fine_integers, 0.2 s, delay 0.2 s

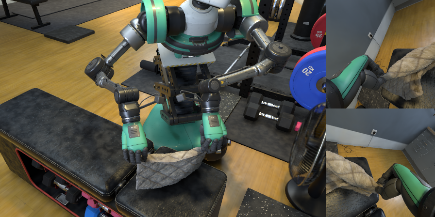R 611 -337 643, -1 7 -100, 100 -1 -1, 0, tips 16 31 124, 21 45 124, 4 42 123, -12 47 121, -28 49 109. L 615 -119 643, -3 -7 -100, -100 2 3, 0, tips 16 -32 124, 21 -47 124, 4 -45 124, -13 -47 122, -28 -49 109. Camera 1169 -402 1268, -78 19 -59, 23 97 1
61146,-33670,64301,-22002,-21677,-651,0,1574,3071,12393,2061,4503,12381,386,4220,12296,-1222,4704,12143,-2805,4883,10906,61497,-11913,64307,21510,-21933,456,0,1561,-3236,12415,2140,-4661,12443,415,-4500,12397,-1257,-4705,12175,-2791,-4941,10918

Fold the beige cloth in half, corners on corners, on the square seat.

64892,-33321,71676,-22102,-21570,-644,0,2063,7345,10180,1788,2421,11190,533,3573,11844,-1222,4698,12144,-2793,4962,10906,65481,-11675,71694,21450,-21977,412,0,2135,-7634,10006,1726,-2359,11117,551,-3542,11843,-1253,-4721,12167,-2782,-5013,10917
